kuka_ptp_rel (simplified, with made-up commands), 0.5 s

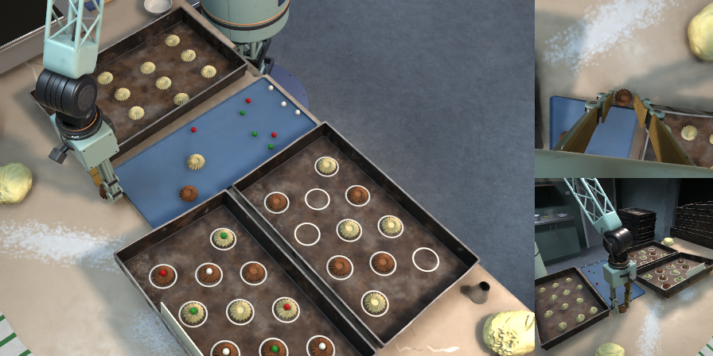R joints 96 53 92 0 35 24, -54 -847 902, 0 0 -100, -86 50 0, 52. Torso joints 222. Base. Camera 534 -1454 2111, -16 52 -84, 95 31 1

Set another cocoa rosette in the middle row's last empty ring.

PTP_REL {A1 -0.05, A2 0.36, A3 -0.02, A4 -0.06, A5 -0.26, A6 0.09}
GRIP(34.4)
